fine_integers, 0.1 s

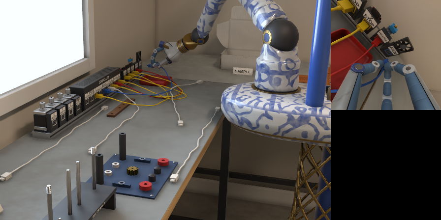R 605 -412 71, 83 -12 -55, 13 -91 39, 6, tips 0 -14 145, 4 2 141, -9 11 146. Base. Camera -3 1585 527, 25 -92 -31, -96 -27 2
60513,-41187,7062,24993,4344,12989,556,0,-1436,14549,359,183,14120,-915,1053,14564,0,0,0

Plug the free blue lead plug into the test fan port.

61519,-41317,6013,25249,5864,13188,0,0,-536,14049,259,283,14120,-15,-247,13764,-8,13,2
